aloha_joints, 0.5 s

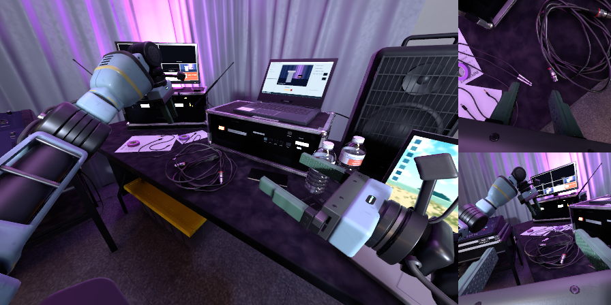R joints 82 9 -36 120 -121 48 -3, 494 96 235, 27 96 7, 96 -28 0, 110. L joints 139 49 -57 40 66 -108 -72, 631 579 217, 25 -4 -97, -83 -52 -20, 42. Torso joints 222. Head 34 28. Camera 245 52 397, 73 50 -48, 56 -83 0
[2.434, 0.859, -0.993, 0.691, 1.156, -1.881, -1.262, 0.39, 1.435, 0.153, -0.624, 2.101, -2.107, 0.840, -0.053, 1.00, 0.222, 0.599, 0.497]

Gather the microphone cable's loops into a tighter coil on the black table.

[2.340, 1.019, -1.148, 1.201, 1.289, -1.968, -1.214, 0.78, 1.438, 0.152, -0.623, 2.102, -2.107, 0.842, -0.051, 1.00, 0.221, 0.596, 0.497]
